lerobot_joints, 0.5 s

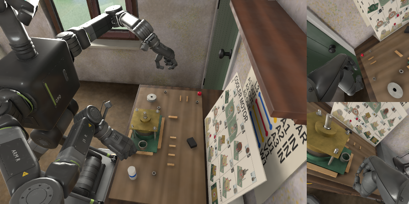R joints 92 43 -106 141 42 -93 111, 351 -140 49, 0 0 -100, 99 -17 0, 3, tips 18 34 106, 18 58 108, 6 44 66, -10 41 59, -21 40 54. L joints 100 68 -89 120 66 -75 58, 468 283 164, 0 0 -100, -100 -6 0, 9, tips 17 -30 106, 18 -64 108, 6 -43 74, -10 -40 66, -22 -39 59. Torso joints 290. Base. Camera 546 -530 744, -13 70 -70, 99 15 -3
{"right_j1.pos": 92.0, "right_j2.pos": 43.3, "right_j3.pos": -106.2, "right_j4.pos": 141.3, "right_j5.pos": 42.2, "right_j6.pos": -93.2, "right_j7.pos": 111.2, "right_grip.pos": 3, "right_thumb_x.pos": 17.6, "right_thumb_y.pos": 33.8, "right_thumb_z.pos": 106.1, "right_index_x.pos": 18.2, "right_index_y.pos": 58.4, "right_index_z.pos": 108.3, "right_middle_x.pos": 6.3, "right_middle_y.pos": 44.2, "right_middle_z.pos": 66.3, "right_ring_x.pos": -10.0, "right_ring_y.pos": 41.4, "right_ring_z.pos": 59.2, "right_little_x.pos": -21.3, "right_little_y.pos": 40.3, "right_little_z.pos": 53.8, "left_j1.pos": 100.1, "left_j2.pos": 67.7, "left_j3.pos": -88.9, "left_j4.pos": 119.9, "left_j5.pos": 65.7, "left_j6.pos": -75.1, "left_j7.pos": 58.4, "left_grip.pos": 9, "left_thumb_x.pos": 17.4, "left_thumb_y.pos": -30.0, "left_thumb_z.pos": 106.3, "left_index_x.pos": 17.5, "left_index_y.pos": -64.2, "left_index_z.pos": 108.1, "left_middle_x.pos": 5.9, "left_middle_y.pos": -43.4, "left_middle_z.pos": 73.6, "left_ring_x.pos": -10.1, "left_ring_y.pos": -40.3, "left_ring_z.pos": 66.2, "left_little_x.pos": -21.8, "left_little_y.pos": -38.9, "left_little_z.pos": 59.3, "t1.pos": 290.2, "forward.pos": 0.0, "left.pos": 0.0, "turn_left.pos": 0.0}

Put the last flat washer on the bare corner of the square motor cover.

{"right_j1.pos": 99.9, "right_j2.pos": 29.2, "right_j3.pos": -95.0, "right_j4.pos": 132.6, "right_j5.pos": 59.8, "right_j6.pos": -99.1, "right_j7.pos": 111.7, "right_grip.pos": 0, "right_thumb_x.pos": 17.6, "right_thumb_y.pos": 35.8, "right_thumb_z.pos": 105.1, "right_index_x.pos": 18.2, "right_index_y.pos": 55.4, "right_index_z.pos": 106.9, "right_middle_x.pos": 6.3, "right_middle_y.pos": 44.2, "right_middle_z.pos": 68.3, "right_ring_x.pos": -10.0, "right_ring_y.pos": 41.3, "right_ring_z.pos": 60.2, "right_little_x.pos": -20.9, "right_little_y.pos": 40.2, "right_little_z.pos": 54.1, "left_j1.pos": 100.3, "left_j2.pos": 67.7, "left_j3.pos": -88.8, "left_j4.pos": 120.0, "left_j5.pos": 65.9, "left_j6.pos": -75.3, "left_j7.pos": 58.3, "left_grip.pos": 9, "left_thumb_x.pos": 18.2, "left_thumb_y.pos": -30.5, "left_thumb_z.pos": 106.4, "left_index_x.pos": 17.3, "left_index_y.pos": -63.9, "left_index_z.pos": 107.9, "left_middle_x.pos": 5.8, "left_middle_y.pos": -43.6, "left_middle_z.pos": 73.9, "left_ring_x.pos": -10.4, "left_ring_y.pos": -40.8, "left_ring_z.pos": 65.4, "left_little_x.pos": -21.5, "left_little_y.pos": -38.9, "left_little_z.pos": 59.3, "t1.pos": 288.7, "forward.pos": 0.0, "left.pos": 0.0, "turn_left.pos": 0.0}
